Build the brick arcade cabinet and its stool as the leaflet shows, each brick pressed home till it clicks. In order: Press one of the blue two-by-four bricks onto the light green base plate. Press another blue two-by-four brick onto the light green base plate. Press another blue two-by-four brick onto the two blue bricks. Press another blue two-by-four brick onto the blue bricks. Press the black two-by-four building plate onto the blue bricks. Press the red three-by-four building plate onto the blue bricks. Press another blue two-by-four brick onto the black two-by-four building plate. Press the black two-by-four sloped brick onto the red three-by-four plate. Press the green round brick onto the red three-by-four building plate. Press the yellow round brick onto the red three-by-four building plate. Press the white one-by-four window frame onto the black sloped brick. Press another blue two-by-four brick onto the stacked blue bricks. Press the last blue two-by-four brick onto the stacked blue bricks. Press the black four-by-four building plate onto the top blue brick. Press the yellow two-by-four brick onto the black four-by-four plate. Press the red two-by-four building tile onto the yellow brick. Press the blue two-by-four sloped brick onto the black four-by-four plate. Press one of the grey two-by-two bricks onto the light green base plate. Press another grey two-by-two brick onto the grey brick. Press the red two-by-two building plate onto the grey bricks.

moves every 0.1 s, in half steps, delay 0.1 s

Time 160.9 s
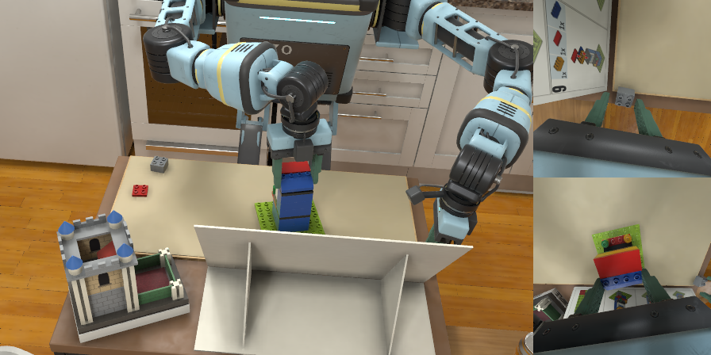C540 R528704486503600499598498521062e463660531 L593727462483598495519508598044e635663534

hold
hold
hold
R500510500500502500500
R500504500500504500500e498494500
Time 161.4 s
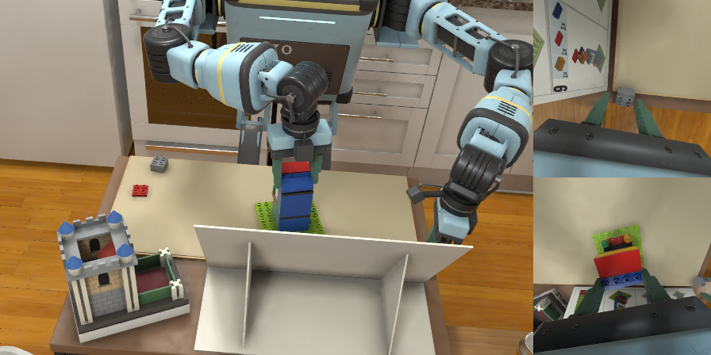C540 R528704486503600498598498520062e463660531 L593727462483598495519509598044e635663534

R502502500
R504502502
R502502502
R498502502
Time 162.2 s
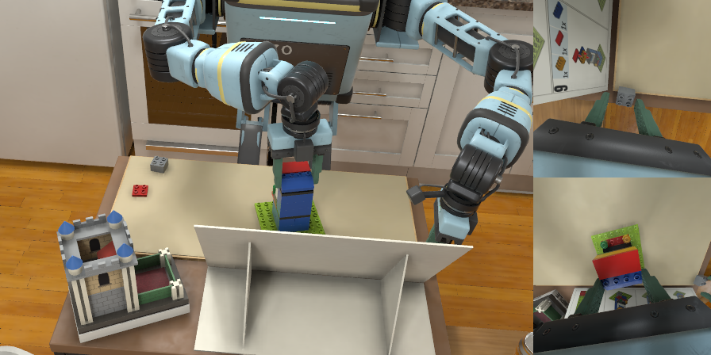C540 R528704486503600499598497520062e463659531 L593727462483598495519509598044e635663534

R500502496
R502502498
R500504500
hold
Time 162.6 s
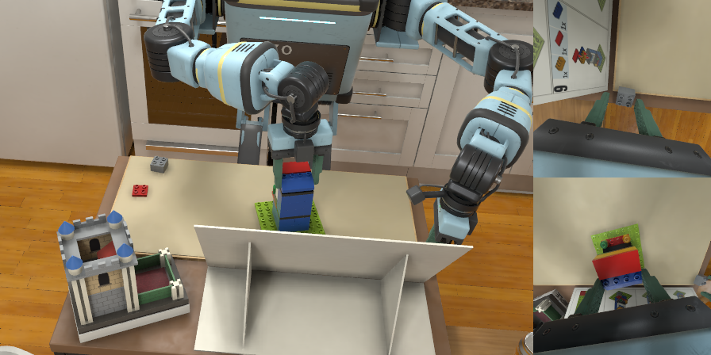C540 R528704486503600499598498519062e464659531 L593727462483598495519509598044e635663534

R498510500
R500518498
R500530498
R500540498
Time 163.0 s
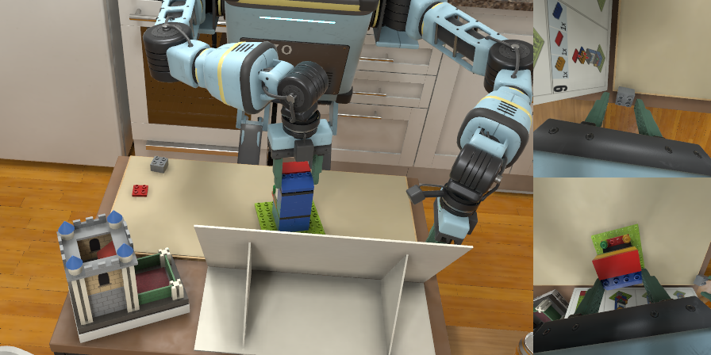C540 R528705486503600498598498519063e463660531 L593727463483598495519509598044e635663534

R500538498
R500534498
R500522498
R500508498
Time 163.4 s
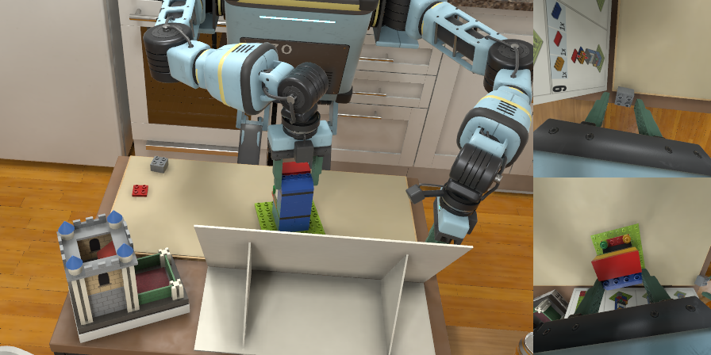C540 R528705486502600498598498519062e463660531 L593727463483598495519509598044e635663534

R500506498
hold
hold
hold
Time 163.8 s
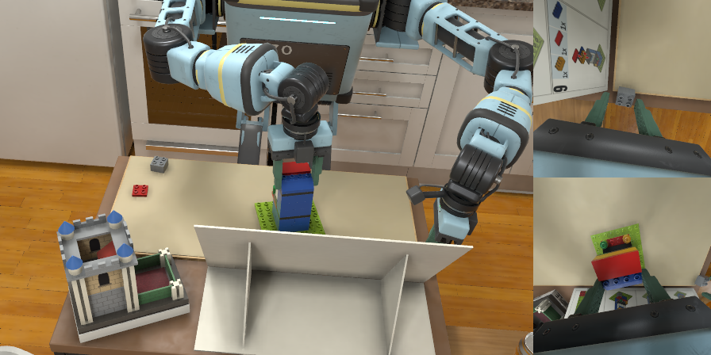C540 R528705486502600498598498519062e463660531 L593727462483598495519509598044e635663534

hold
R500502498 L500506502502498500500
R500500498500500500512 L500514504504496502500
L500524504506496504500
R500500500 L500530504506496504500
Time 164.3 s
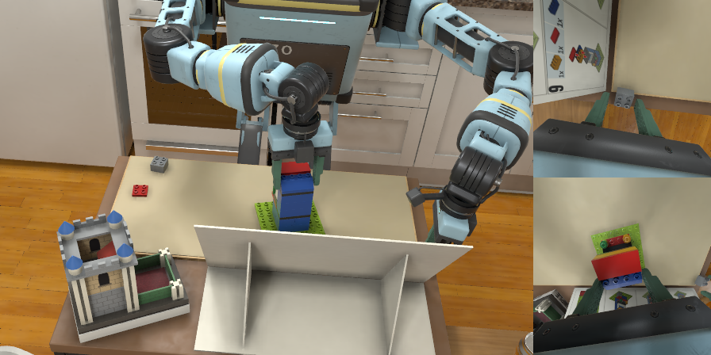C540 R528705486502600498598498519074e463660531 L593731463481598497516506599044e635665534

L500526502
L500518500500498500460
L500510500500500500460
L500504500500500500460
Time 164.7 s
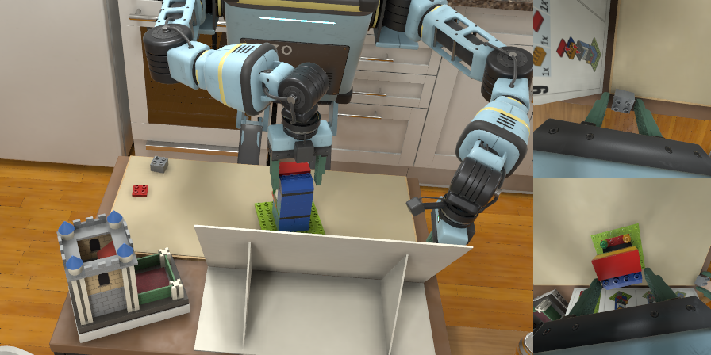C540 R528704486502600498598498519074e463660531 L593734463481598498515505599031e634667534

L500500498500500500469
hold
hold
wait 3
R500488500 L500488500
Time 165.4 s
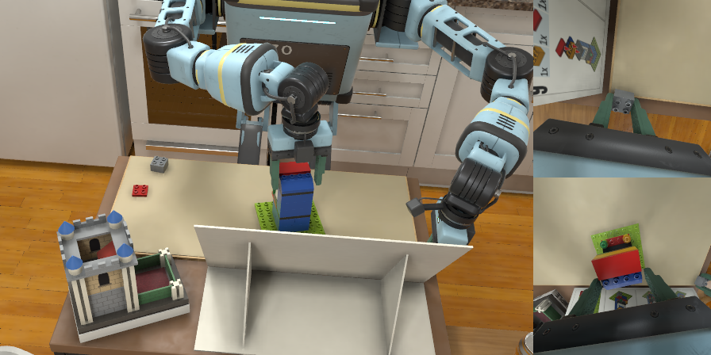C540 R528704486502600498598498519074e463660531 L593734463481598498515505599031e634667534

R498474500502502500500 L498474504
R494452504504512500500 L483462517500498498500e508472505
R481440511506524500470 L464460534500496496500e510462507
R446454522508538501500 L440464554501494492500e509464509
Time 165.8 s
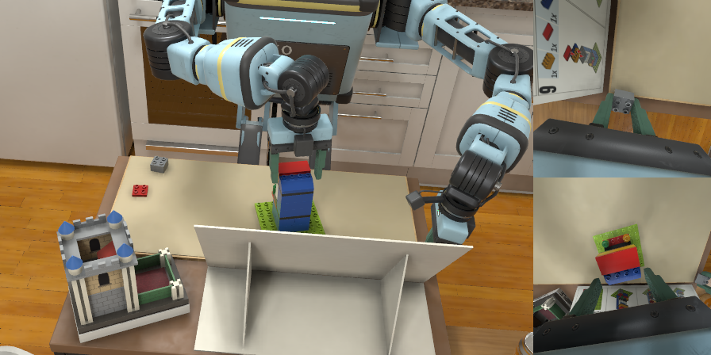C540 R526695487502600501599498510073e463655531 L590727467482598497514505599031e636662535

R413484538512552501500 L421474573501492490500
R400514549514562499500e389516517 L408482582501492488500
R404532554514566497500e386522524 L406484584501490488500
R412540554514566495500 L408486586503488488500
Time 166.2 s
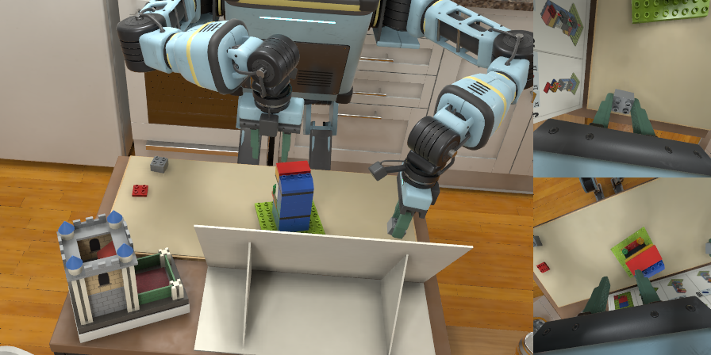C540 R507696497505600508594498467044e441657535 L571722484491600496508505600031e635656534

R418540553515566493500 L410486584503488488500
R422542553515566493500 L410488584503488486500e438472474
R424540551515566491500 L408486584503488486500e426468473
R424540551513566489500 L406488582503488486500e412472472
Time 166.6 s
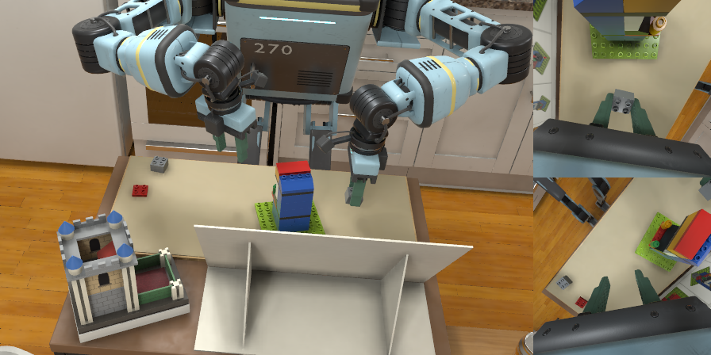C540 R492703507515598512571498430044e419665546 L554719500500600497500503600031e622650529

R425540549509564489500 L403490576503488486500e395476475
R423540549509564489500 L392492559503488486500
R420542551507566486500 L385496538503488486500
R416544551505564486500 L381500504503488488500
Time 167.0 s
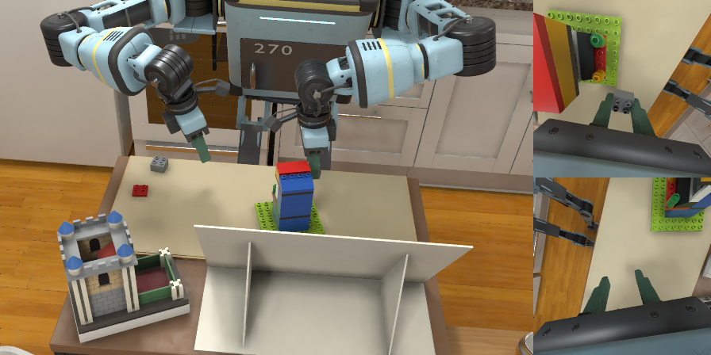C540 R475712517529595508529499404044e399671567 L532717514511599499491502600031e596646525

R416546551503560486500 L387508476503490488500e362516503
R431540541501548490500e450494611 L411514452503492490500
R446532532501534492500 L434518435503492492500
R462526522500524496500 L474524434500494494500
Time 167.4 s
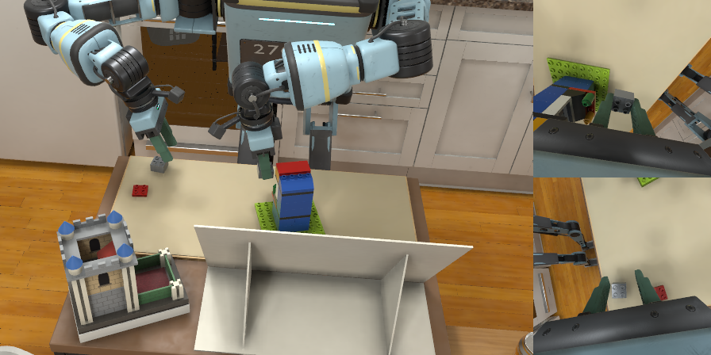C540 R459721528538592495489499401044e387671591 L510719509520598503484501599031e569652527

R475524514502516498500 L520536445500496496500
R487514507500508498500 L535536460500496498500
R496506502 L523534482500498498500
L506522496
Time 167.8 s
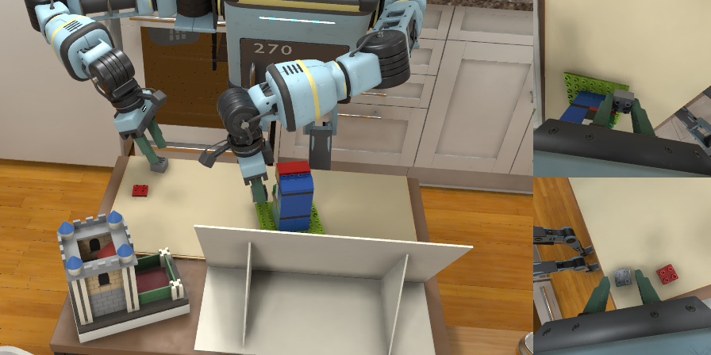C540 R454725530539591491479500402044e386670597 L512726499523597505480500598031e568658527

hold
hold
L500500498
hold
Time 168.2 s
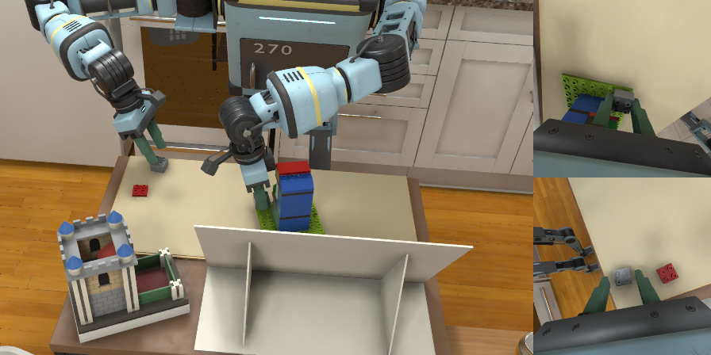C540 R454725530540591491479500402044e386670597 L512728499523597504481501598031e568658527

hold
hold
L504506502500498504500
L508512505498498506500
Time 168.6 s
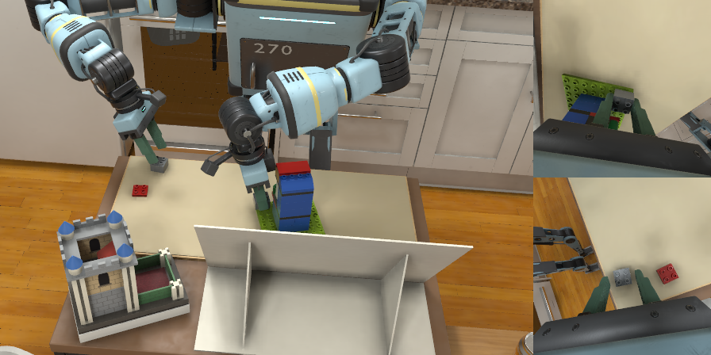C540 R454725530540591491479500402044e386670597 L512728499522597504480500598031e569658527

L506514502
L504510500500500502500
L502506502
hold
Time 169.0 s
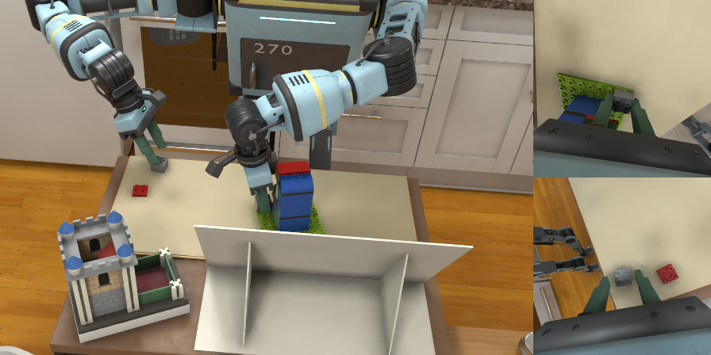C540 R454725530540591491479500402044e386670597 L513730499520598503480501598031e571659526

L502502502
L500502502
L498502502
L498502500
L498502498
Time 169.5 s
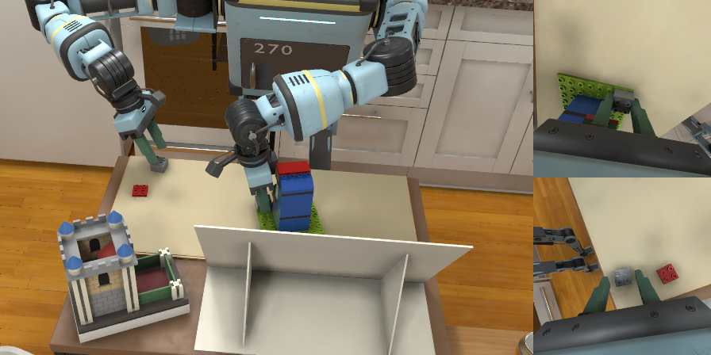C540 R454725530539591491479500402044e386670597 L513730499520598503480501598031e571659526

L500502498
L502502498
hold
L502504500
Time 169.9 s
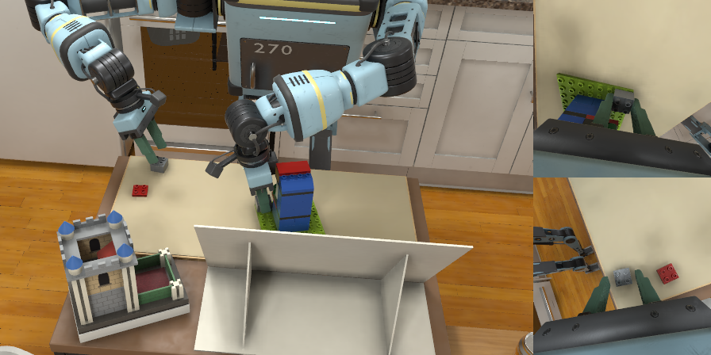C540 R454725530540591491479500402044e386670597 L513730499520598503480501598031e571659526

L500504500
L500508500
L502516500
L502524500
L504528500
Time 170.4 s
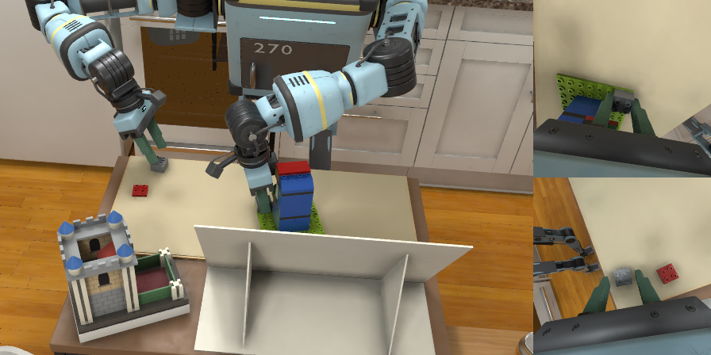C540 R454725531539591491479500402044e386670597 L513731499520598503480501598031e571660526

L504528500
L504526500e502504500
L502516500
L502504500
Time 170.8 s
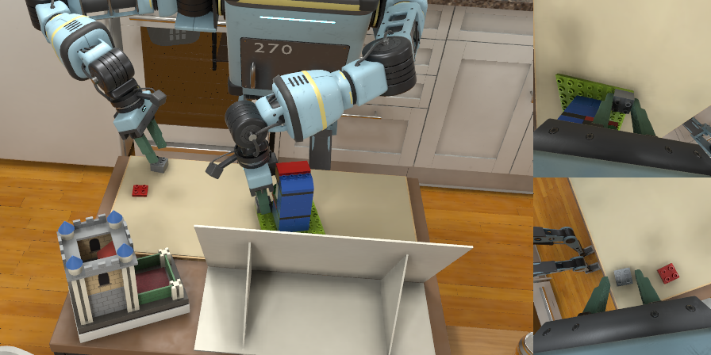C540 R454725531540591491479500402044e386671597 L513731499520598503480501598031e571659526

L502502500
hold
hold
hold
hold
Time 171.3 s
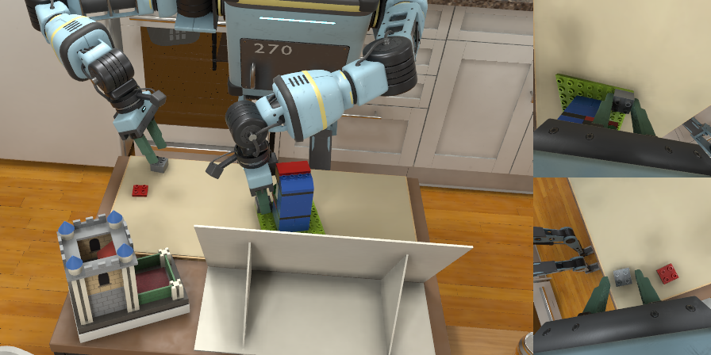C540 R454725530540591491479500402044e386670597 L513731499520598503480501598031e571659526

R504506500
R506514498 L500504500502500500512
R506524498
R504532498
R502528498
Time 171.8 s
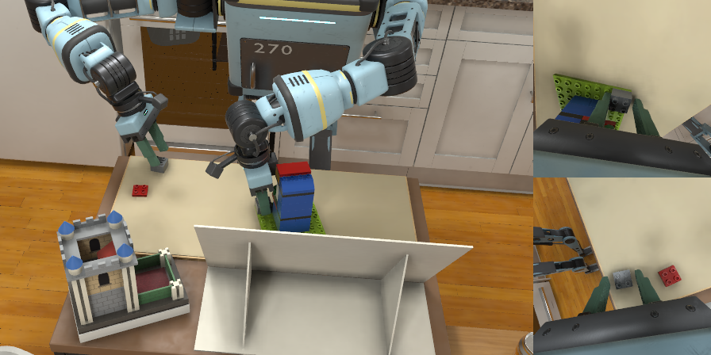C540 R456730530540591491479500402044e386672596 L513731499520598503480501598042e571659526

R500520498498500500460
R500510500500500500460
R500502500500500500460
R500500498500500500469
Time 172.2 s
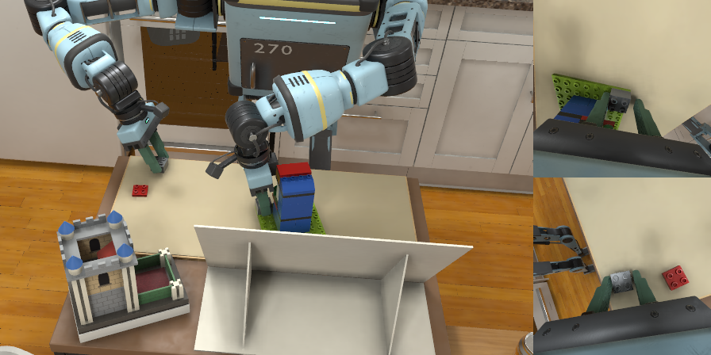C540 R456732530540591491479500402031e386673596 L513731499520598503480501598043e571659526

hold
hold
R500500500
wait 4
R500490500 L500492500
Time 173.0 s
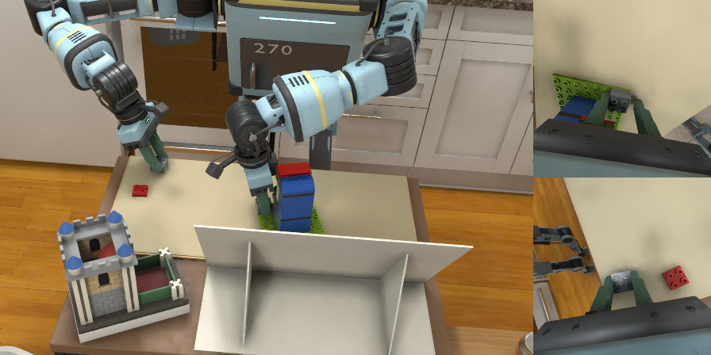C540 R456732530540591491479500402030e386673596 L513731499520598503480501598043e571659526

R504480498 L500478500500500500527
R523472488500496500500 L493456508
R546470475500490500500 L485438519500500502500
R573472461500486500500e528508418 L475430544500500504500
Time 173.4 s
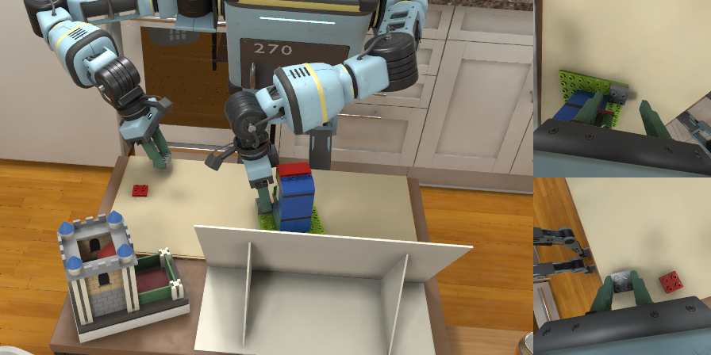C540 R461727527540591492482500402030e388673590 L511722501519598503480501598069e572654526

R592476450500482500500e543510397 L483434567500500504500e514448505
R598480446500480500500e558512390 L525450572500500506500e556450500
R600482447500478500500e565510394 L572468563499500508500e599460493
R604484447500478500500e575506397 L605480543499500508500e625472494
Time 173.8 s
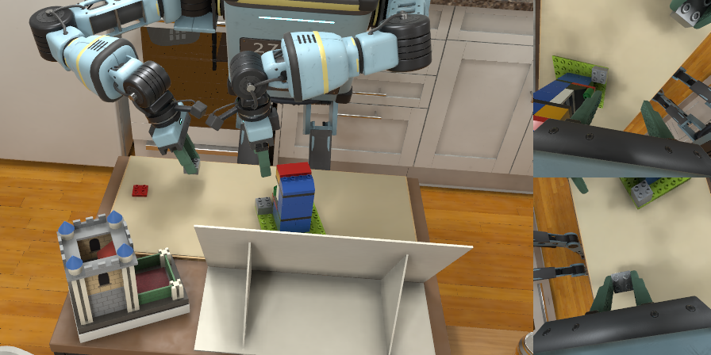C540 R484722515541591500500500400030e399675567 L519711516514599502480501598069e583644526

R606484445498478500500e585502403 L619486522499500508500e634482503
R602486445498478500500e590500412 L622486506499500508500e637490513
R598488446498480500500e593498422 L623488494499500508500e637496525
R585500456500484500500e584502440 L625490488499500508500e632504535
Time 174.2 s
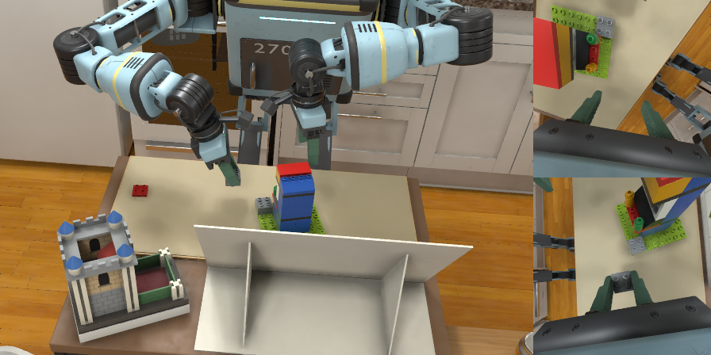C540 R505719503540591506515500401030e418675547 L545708517508600500480501598069e612642529

R567508464500488500500 L623488486499500508500e625510544
R537518480 L619490486500500506500e617514552
R511522493 L615488486500500504500e608514559
R498516498498500498500 L603490487500500504500e588512558
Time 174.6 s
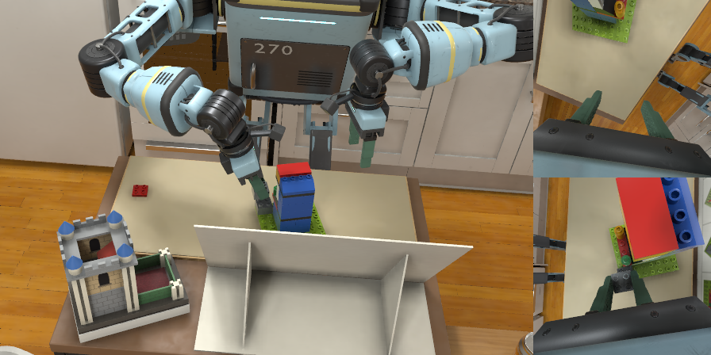C540 R512723499540591508519500402030e428677541 L571705513502600500480501598069e639644540

L583492490e567512549
L557496492500500502500e540508533
L532500494
L514502497
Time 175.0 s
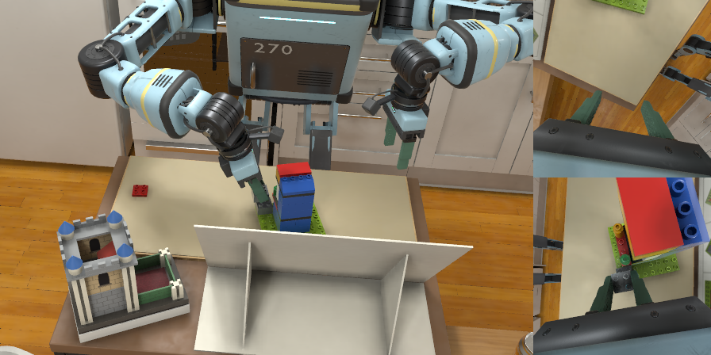C540 R512723499540591507519499402030e428677542 L582705512501600500480501598069e649646548

L504500500
R500500500
hold
hold
R508506497
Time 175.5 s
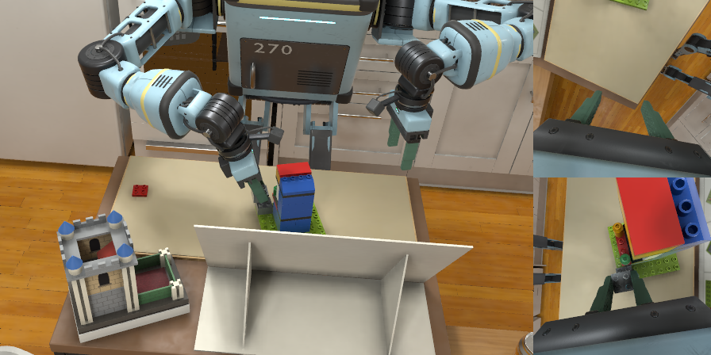C540 R512723499540591507519499402030e428677542 L582705512501600500480501598069e650646548

R516510493502498500500
R514510495
R506508498
R502506500
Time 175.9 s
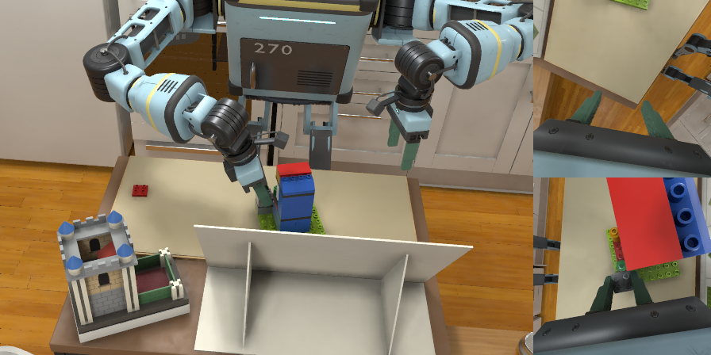C540 R515725498540591508520500402030e431678540 L582705512501600500480501598069e650646548

hold
R502504502
R500504504
hold
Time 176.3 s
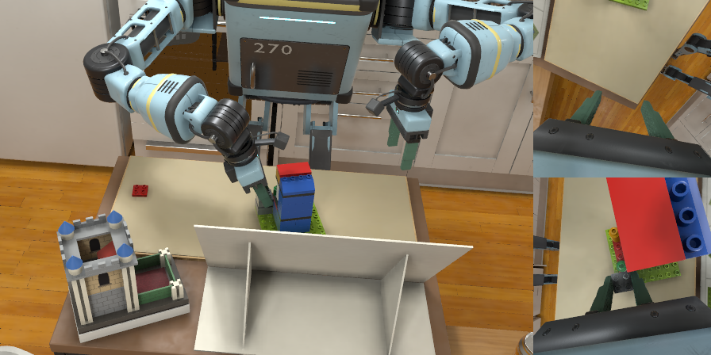C540 R515725498540591508520500402030e431678540 L582705512501600500480501598069e649646548

R496504502
hold
R498502498
R500502496500500502500
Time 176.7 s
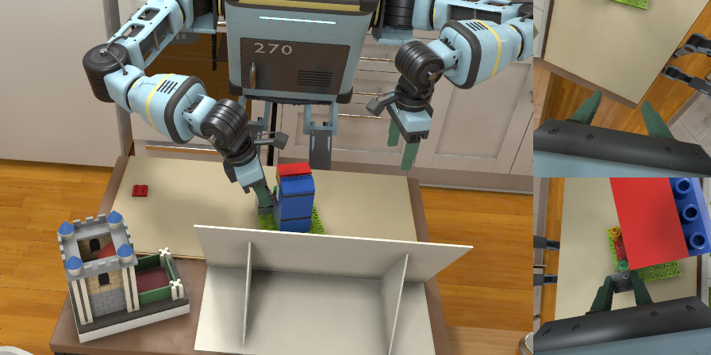C540 R515725498540591509520500402030e430678541 L582705512501600500480501598069e650646548

hold
R500502498
R500504500 L500500498
R500508500
R502514500
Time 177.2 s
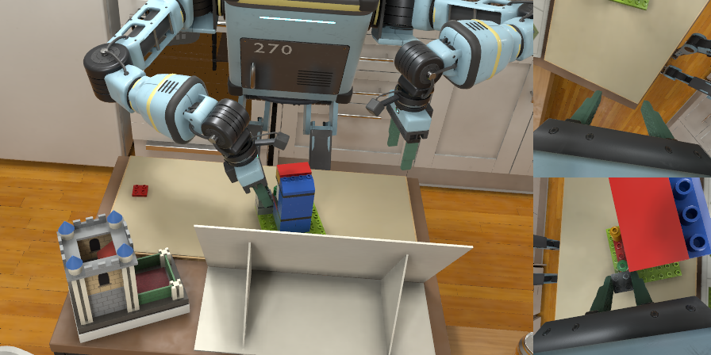C540 R515725498540591508521500402030e431678540 L582705512501600500480501598069e649646548

R504522500
R504528500
hold
hold
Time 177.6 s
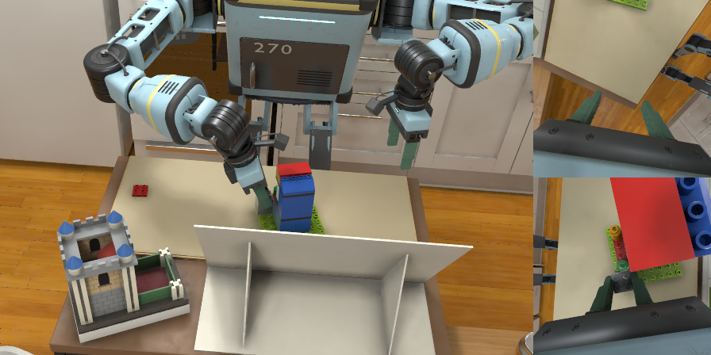C540 R515726498540591508520499402030e431679540 L582705512501600499480501598069e649646548

R502514500
R500504500
R500502500
hold
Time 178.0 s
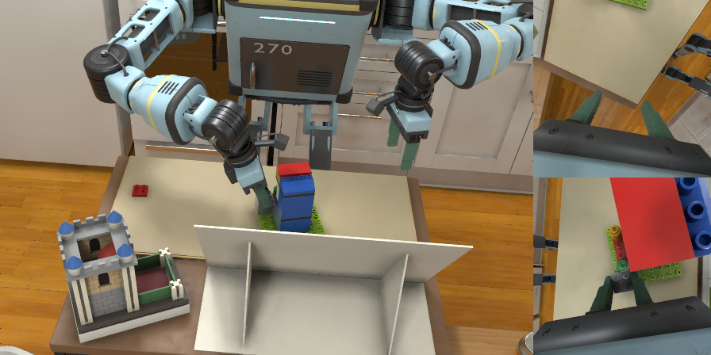C540 R515726498540591508520500402030e431679540 L582705512501600500480501598069e649646548

hold
R500500500
R500500500500500500512
hold
R500500500
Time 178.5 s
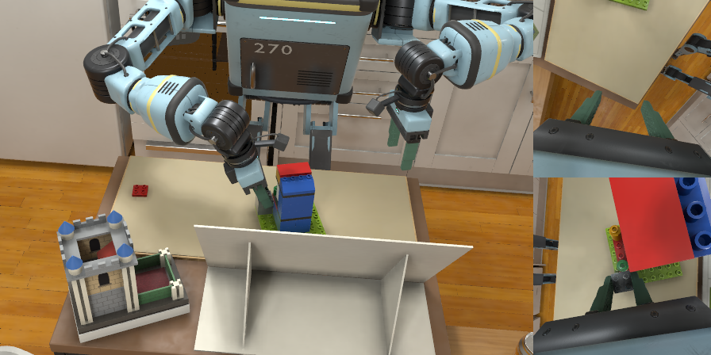C540 R515726498540591508520500402042e431679541 L582705512501600500480501598069e649646548

hold
hold
hold
R500488500
R496476500
